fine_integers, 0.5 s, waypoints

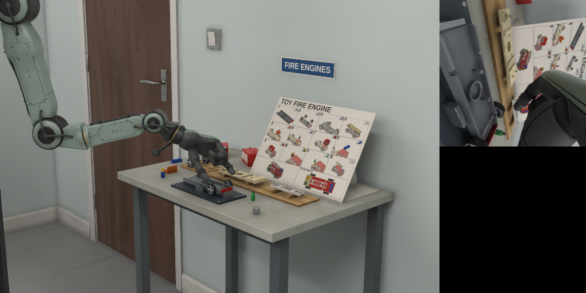R 510 -453 75, 1 -77 -64, 100 2 0, 61, tips 19 2 149, 19 111 150, 8 52 89, -13 48 80. Base. Camera -753 -1954 648, 63 74 -24, 76 -65 0
50977,-45321,7525,16837,17131,-7886,6069,1908,173,14869,1933,11062,14980,779,5243,8946,-1308,4834,7978,0,0,0

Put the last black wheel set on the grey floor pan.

59637,-28575,9569,16977,17042,-7867,6922,1908,-427,14869,1934,11662,14980,782,5240,8901,-1306,4834,7990,1,0,0
